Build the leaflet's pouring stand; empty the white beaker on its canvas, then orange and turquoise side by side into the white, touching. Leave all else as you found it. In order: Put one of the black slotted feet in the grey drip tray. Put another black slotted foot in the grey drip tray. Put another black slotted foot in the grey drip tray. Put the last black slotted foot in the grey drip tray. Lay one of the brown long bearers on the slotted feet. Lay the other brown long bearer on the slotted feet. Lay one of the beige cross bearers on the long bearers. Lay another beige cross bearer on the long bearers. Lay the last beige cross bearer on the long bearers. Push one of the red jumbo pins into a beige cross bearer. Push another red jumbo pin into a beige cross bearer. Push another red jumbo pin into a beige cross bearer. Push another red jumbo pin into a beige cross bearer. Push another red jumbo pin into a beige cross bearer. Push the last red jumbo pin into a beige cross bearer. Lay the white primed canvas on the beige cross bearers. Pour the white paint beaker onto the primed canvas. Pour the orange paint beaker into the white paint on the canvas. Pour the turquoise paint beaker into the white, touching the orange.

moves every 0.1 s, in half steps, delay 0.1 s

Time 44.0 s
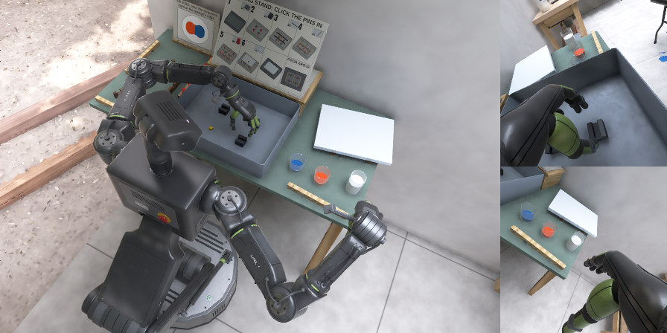C557 R585751363500600501546499589096t515488623i521606624m504606625r487607622l472604602e534754308 L500778474496598480403501524054t515487624i524419625m506418625r490459566l478460559e407741504

L447452527504468500500
L432464537506466501500
L421476544506464501500
L414484547506464501500e401480486
L409490549506466501500e403486480
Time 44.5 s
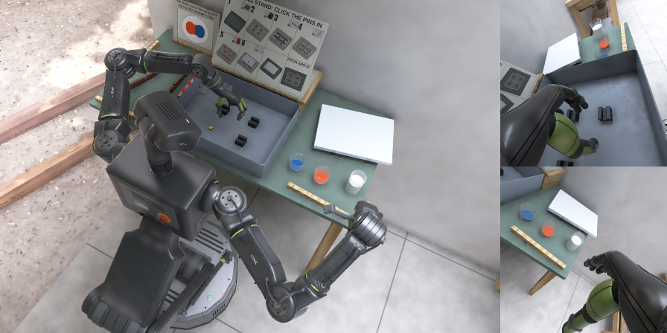C557 R585751363500600501546499589096t515488623i521606624m504606625r487607622l472604602e534754308 L485770482501599484400500496054t515487624i524419625m506418625r490459566l478460559e384733502

L406494549506466501500e401496475
L405498551505466503500e408504471
L404500553505466503500e408510467
L406498554506466501500
L406498554505466503500
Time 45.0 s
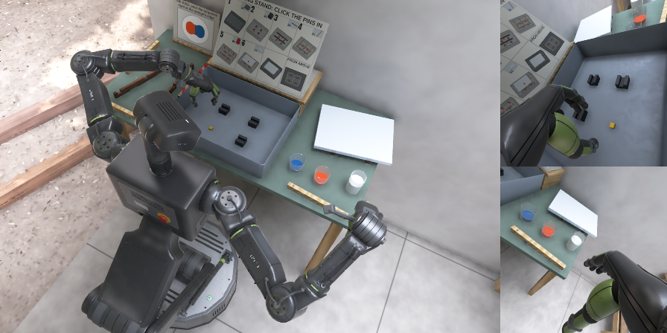C557 R585751362500600501546499589096t515488623i521606624m504606625r487607622l472604602e534754308 L459769495504599490407500464054t515487624i524419625m506419625r490459566l478460559e358735494

L408500555507466504500
L409500556507466504500
L415504554504468505500
L423510552504468505500
L442524543504470505500
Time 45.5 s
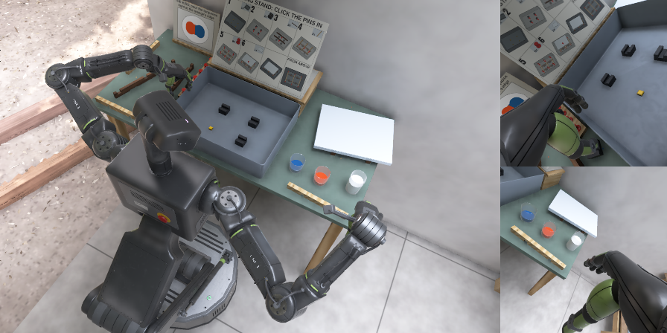C557 R585751362500600501546499589096t515488623i521606624m504606625r487607622l472604602e534754308 L436769509503600497422500437054t515487624i524419625m506419625r490459566l478460559e342742484

L465538528504474505500
L485552514502478504500
L496560507502480504500e498506499
L501552503501486503500
L502538501502492501500
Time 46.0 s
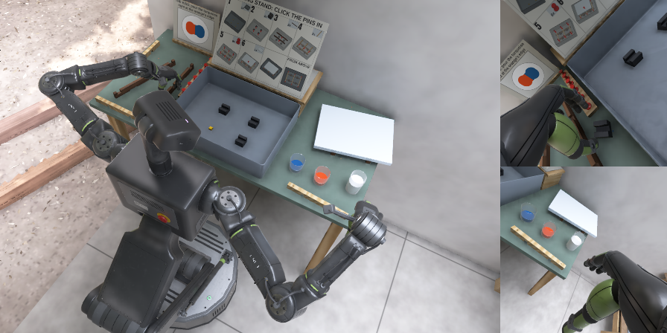C557 R585751362500600501546499589096t515488623i521606624m504606625r487607622l472604602e534754308 L429783514500600500439500421054t515487624i524419625m506419625r490459566l478460559e340745482

L499520502
L499508502500500500500
hold
hold
hold
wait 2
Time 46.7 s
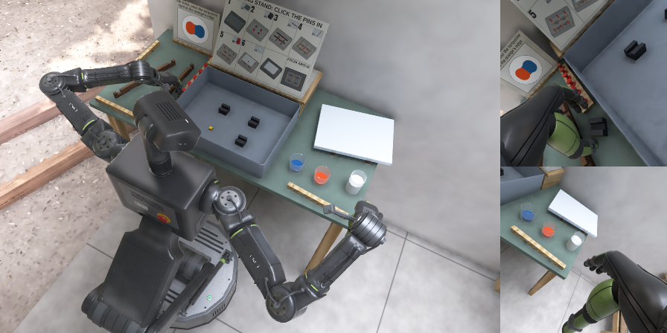C557 R585751362500600501546499589096t515488623i521606624m504606625r487607622l472604602e534754308 L429785514500600500440500420054t515487624i524419625m506419625r490459566l478460559e340746482

L501500503
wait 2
L499488502501504498500
L499472502505508496500
L498458503509512493500
L498452503509516493500
L497460505506514494500
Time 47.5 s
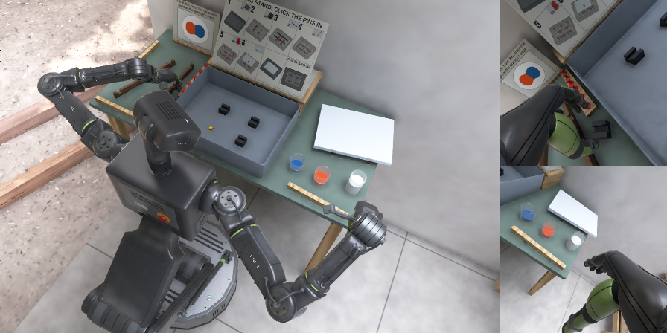C557 R585751362500600501546499589096t515488623i521606624m504606625r487607622l472604602e534754308 L429779515503600505435506425054t515487624i524419625m506419625r490459566l478460559e338746480

L496474507505510496500
L495496509505510496500
L495516509504510493500
L494540506504512493500
L495552504507514492500
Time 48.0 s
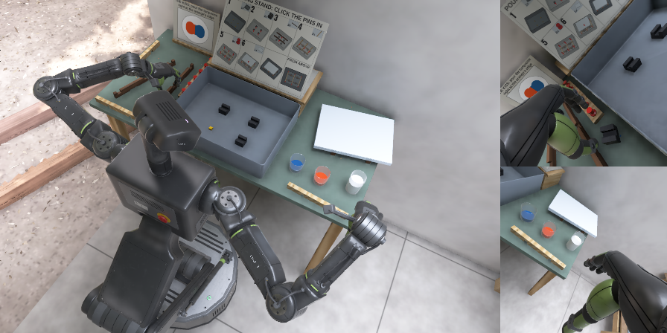C557 R585751362500600501546499589096t515488623i521606624m504606625r487607622l472604602e534754308 L428777516509599509428513432054t515487624i524419625m506419625r490459566l478460559e334749476

L498548503506510494500
L499534502
L500518500
hold
L501500503
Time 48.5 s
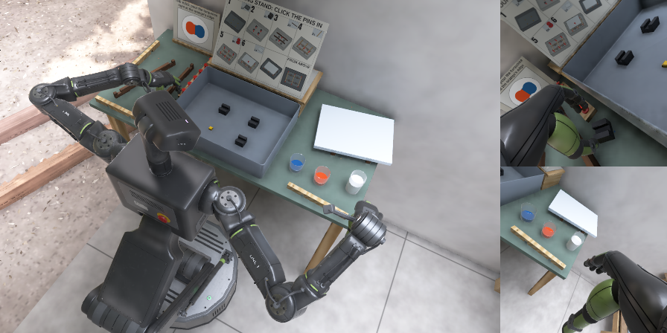C557 R585751362500600501546499589096t515488623i521606624m504606625r487607622l472604602e534754308 L428786516513599511424517437054t515487624i524419625m506419625r490459566l478460559e332751473

L501500503500502500500
hold
hold
L501512503
L501526503
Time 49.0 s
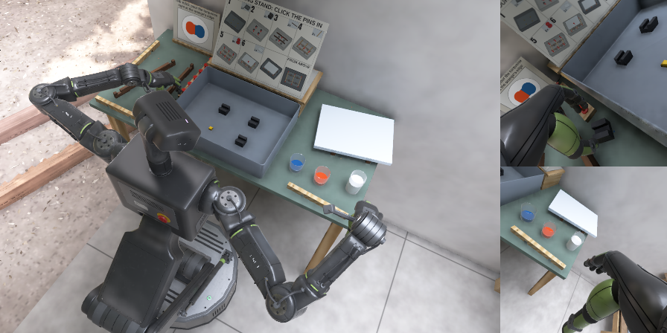C557 R585751362500600501546499589096t515488623i521606624m504606625r487607622l472604602e534754308 L428786516513598511424517438054t515487624i524419625m506419625r490459566l478460559e332751473

L499540502
L499548502
L501542503
L501530503
L500516500
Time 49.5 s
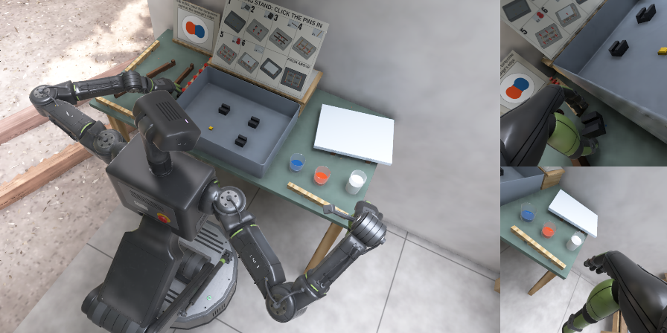C557 R585751362500600501546499589096t515488623i521606624m504606625r487607622l472604602e534754308 L428796516513598511424517438054t515487624i524419625m506419625r490459566l478460559e331753473

L500506500
hold
Lt500493500i500506500m500505500
Lt500487500i500512500m500511500
Lt500488500i500512500m500511500
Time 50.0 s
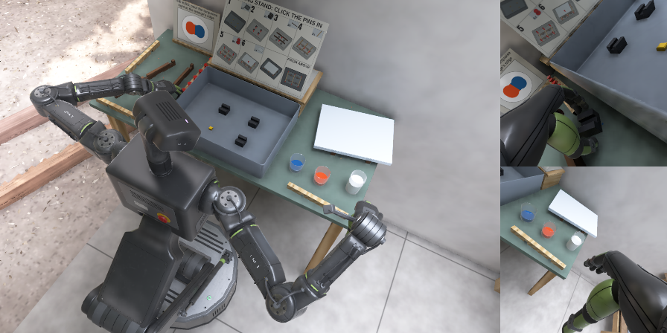C557 R585751362500600501546499589096t515488623i521606624m504606625r487607622l472604602e534754308 L428798516513598511424517438042t515481624i524425625m506424625r490459566l478460559e331753473

Lt500489500i500511500m500511500
Lt500501500i500501500m501500500
Lt502477493i499511497m500510496r500500499l501500499
Lt506454479i497522492m499521491r500500497l500500498
Lt509443464i496531487m498529486l501500497
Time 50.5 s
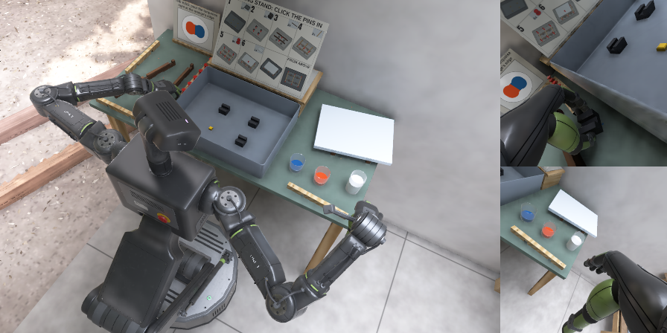C557 R585751362500600501546499589096t515488623i521606624m504606625r487607622l472604602e534754308 L428798516513599511424517438030t515475624i524431625m507429625r490459564l479460558e331753473

L499498502m498529486r500500497
L500484504500498500500t509444463i496534485m496532484r500500497l501499498
L499468506t509445466i495532486m493530486r500500497l500500498
L497444510500494500500t510449471i496528489m494527488r500500497l500500498
L496424514500488500500t510454477i497524491m498523490r500500497l500500498
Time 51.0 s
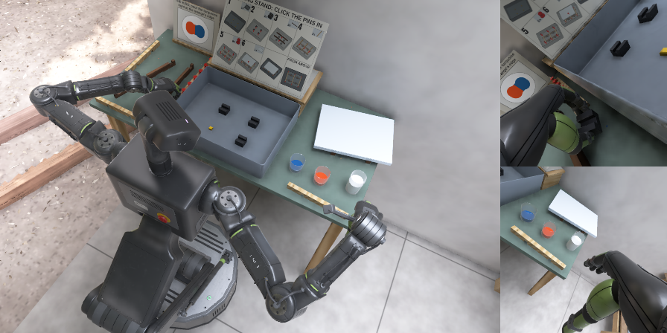C557 R585751363500600501546499589096t515488623i521606624m504606625r487607622l472604602e534754308 L428791517513598512425517436029t513475624i525433625m509430625r490460560l479460554e332752473

L498410515500484500500t508461483i497520493m497520492l500499498
L502408513498482499500t508468488i497515495m494516494r500499498l500499498e518468517
L511422497500482500500t506473491i497513496m496513496l500499498e520464521
L521442480500482500500t505475492i497513496m497512496r499499498e523472525
L539470458500482500500t503470489i498516495m498514495r499499499l500499499e534472534
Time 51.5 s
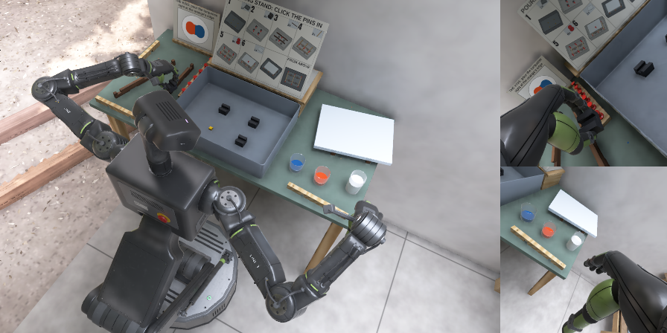C557 R585751362500600501546499589096t515488623i521606624m504606625r487607622l472604602e534754308 L429770517511598513436518425030t518476624i523431625m506431625r490459557l478459551e336745478

L555488442500482500500t503465486i498519494m499516494
L571498435500482500500t503458481i498523492m500519492r500498499
L585500434500480500500t504452475i497527490m500523490
L594500439500480500500t504451474i497528490e629428564
L596502443498480499500e645426550
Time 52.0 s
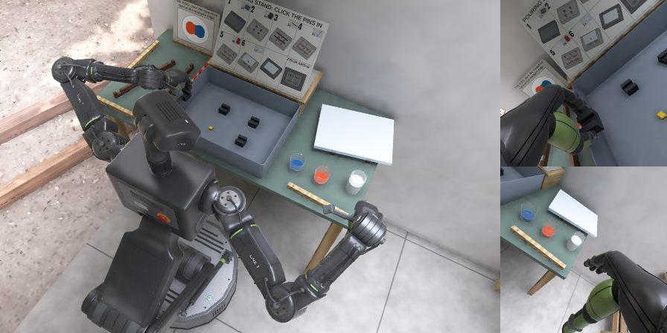C557 R585751363500600501546499589096t515488623i521606624m504606625r487607622l472604602e534754308 L451769499508598516452518414029t518475624i522431625m508431625r490457556l478458551e359731493

L594506446498480499500t503453476i499527490
L588514449500480500500t503456479i499525491m497521491
L569526462500482500500t502459482i498523492m497519492
L545536475498484499500t503462484i496520494m498518493
L522548490498488499500t503464486i497519494m499517494
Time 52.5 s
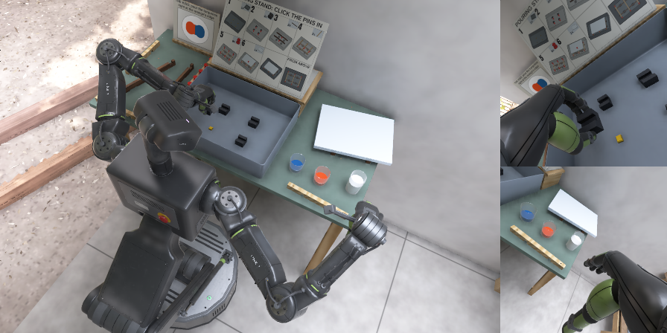C557 R586751362500600501546499589096t515488623i521606624m504606625r487607622l472604602e534754308 L469774489505598517466517408030t516476624i524431626m506430625r490457556l478458551e394722499

L506554497499490497500t502465487i498518494m499516494e538516506
L499548502t502466487
L499536502500498500500t502467488i498518495m499515495
L499520502i498517495
Lt503465487m499516494
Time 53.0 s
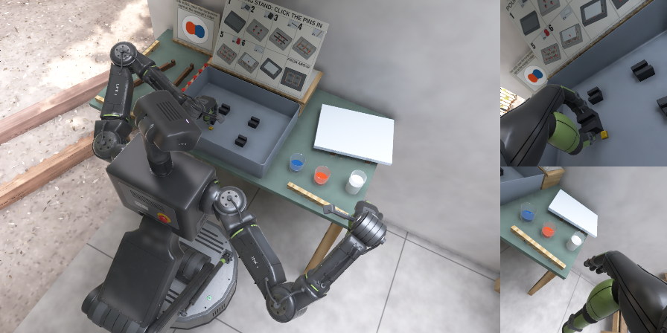C557 R585751362500600501546499589096t515488623i521606624m504606625r487607622l472604602e534754308 L470785488505598517471517406030t515476624i524431625m506430625r490457556l478458551e400726501

Li498518495
Lt503464486i498519494
hold
hold
L498508503497504501500
L496516502495508501500
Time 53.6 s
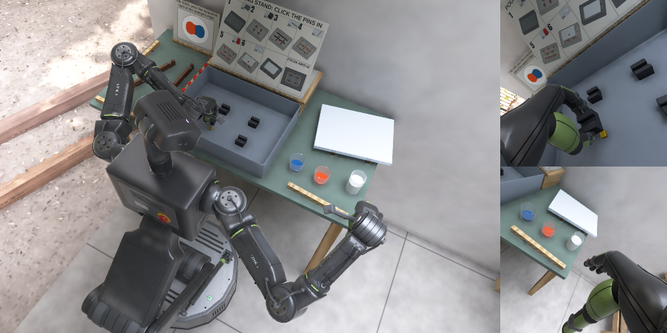C557 R585751362500600501546499589096t515488623i521606624m504606625r487607622l472604602e534754308 L470785488505599516470517406030t515476624i524432626m506430625r490457556l478458551e400726501

L495526501494512503500
L494532503492514502500
L496532502493512500500
L496528502495508501500
L497524501
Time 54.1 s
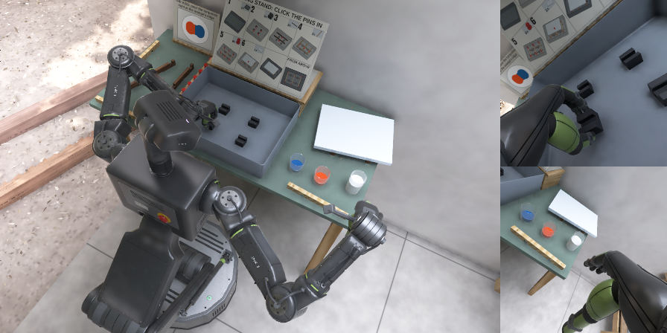C557 R585751363500600501546499589096t515488623i521606624m504606625r487607622l472604602e534754308 L469793488504599510460511409030t515476624i524432626m506430625r490457556l478458551e395732503

L499520502500502500500
L499516502
L497516501
L497510501e505498499
hold
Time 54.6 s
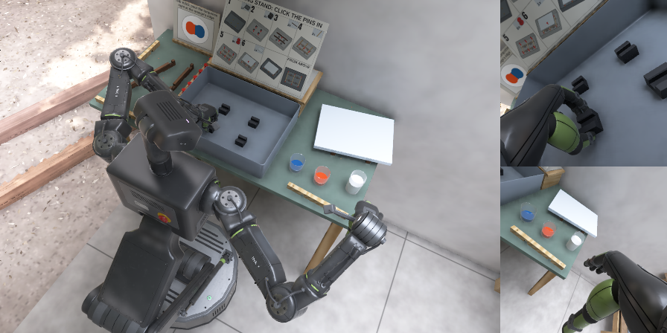C557 R585751362500600501546499589096t515488623i521606624m504606625r487607622l472604602e534754308 L469797488504599510459511409030t515476624i524431626m506430625r490457556l478458551e396734504

L497504501
Lt504464485m499517493
L499500502500500500500t504463485
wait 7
Lt503465487m500516494
Lt501482496i499509498m500508498
Lt500501500i500499500m499500500
L499500502t500502500i500498500m499498500
Lt500504500i500496500m499496500
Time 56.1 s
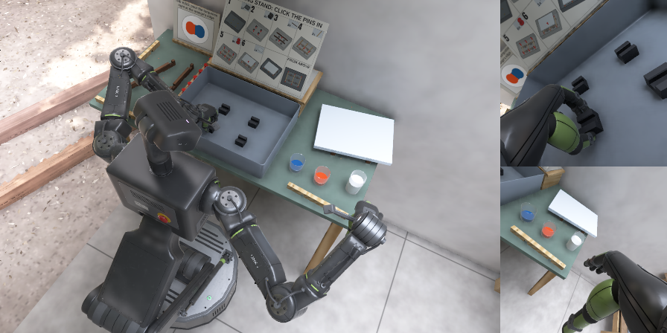C557 R585751362500600501546499589096t515488623i521606624m504606625r487607622l472604602e534754308 L469797488504599510459511409033t515478625i524430626m506429625r490457556l478458551e396734503

Lt500507500i500493500m500492500r500502502l500501502
Lr500501504l500501503
Lt500502500i500498500m501499500r500502507l501502506
Ll500501504
L499490502t500498500r500500504l500500503
